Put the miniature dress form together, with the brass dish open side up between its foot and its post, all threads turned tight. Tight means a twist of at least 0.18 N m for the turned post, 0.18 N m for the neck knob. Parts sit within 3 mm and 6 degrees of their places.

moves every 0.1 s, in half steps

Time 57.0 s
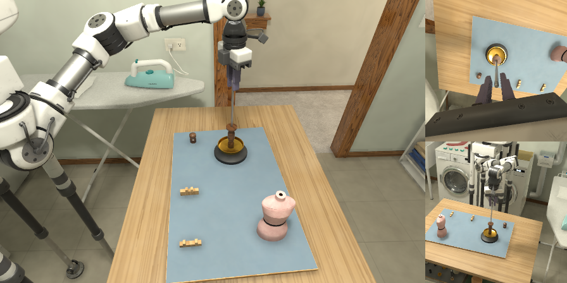C541 R513597424500600500557500418019e424556430

R500500500498372500500e500504502
R500500500500372498500
R500500498500374500500e499496498
R500500500500374500500e500502500
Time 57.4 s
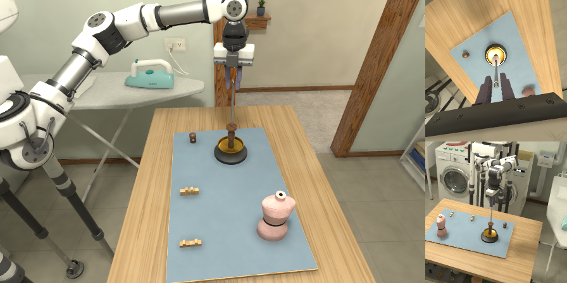C541 R513598424500600500600500491019e424555430

R500500498498374500500
R500500500499372498500
R500498500500380498481
R500498500500422500500
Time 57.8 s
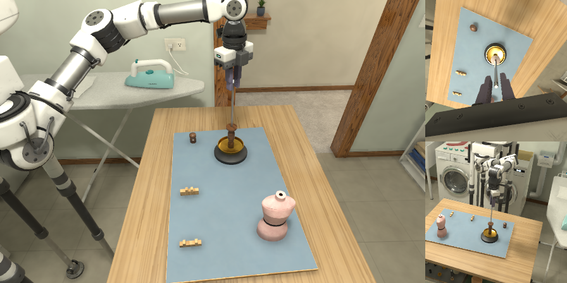C541 R513597424501600500572500570019e423553429

R500500498500468500500
R502502500500494500500
hold
R500500500
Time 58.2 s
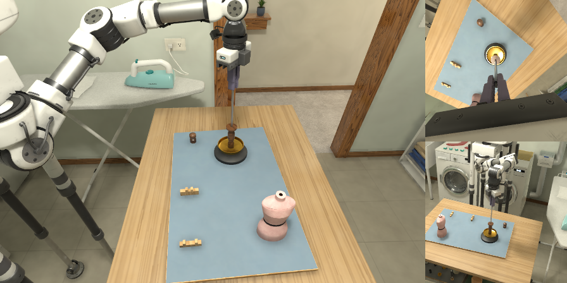C541 R513598424500600500561500580007e423552429

R500500500500508500500
R500500500500548500500e502516509
R500500500502594500500
R500500502502622500500
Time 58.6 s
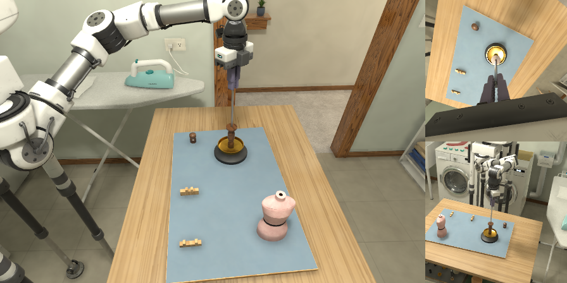C541 R513598424500600500582501557007e424555430

R500500502502626500500
R500500502500626500500
R500500502500626500500
R500502502500628500500
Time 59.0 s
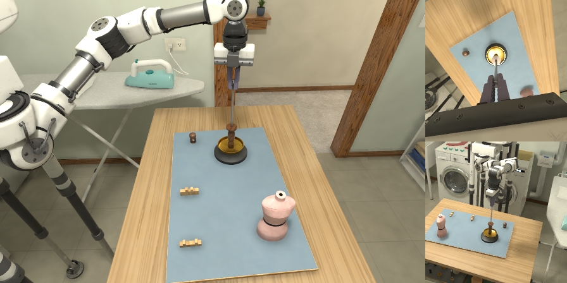C541 R513598424500600500597500475007e425559432

R500502502500628500500
R500502502500628500500
R500502502500626500500
R501502502502626500500
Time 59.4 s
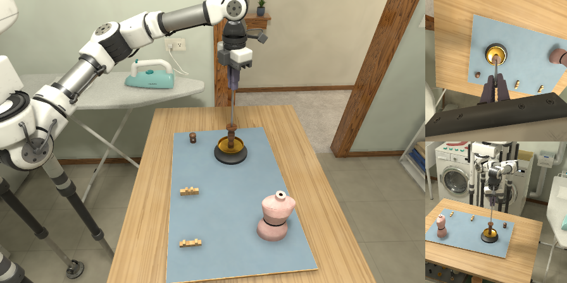C541 R513598424500600500542500409007e426563433

R501502502502626500500
R502502500502628500500
R502502500502628500500
R502502500501628502500
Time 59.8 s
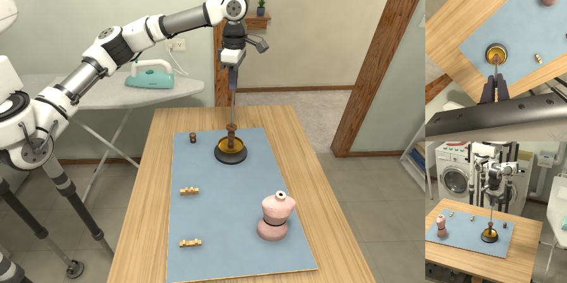C541 R513598424500600499458500409007e427566434

R502502500502626500500e500496498
R502502500502626500500
R502502500502626500500
R502502500502628500500
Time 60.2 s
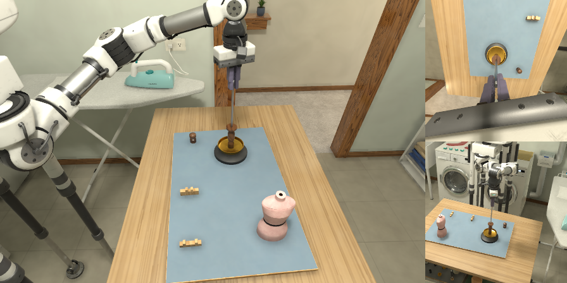C541 R513598424500600499404500473007e427567433

R502502499502628500500e498496500
R502502499502628500500e497488497
R500502498502628500500
R500502498502628500500
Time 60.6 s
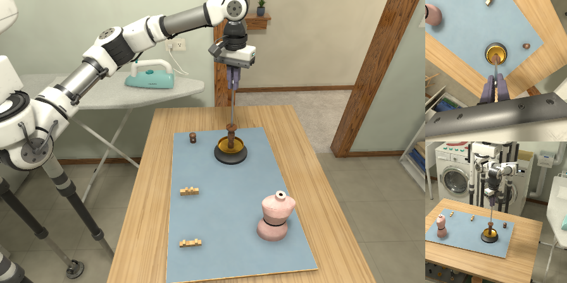C541 R513598424500600500418500557007e427566433

R500502498500620500512
R502502500500578500500
R502502499500534500500
hold
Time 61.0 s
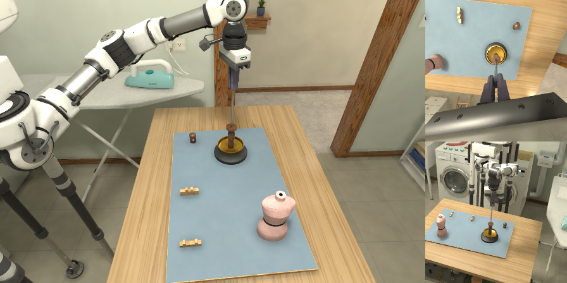C541 R513598424501600500461500592007e428568434

R500502498
hold
hold
hold
hold
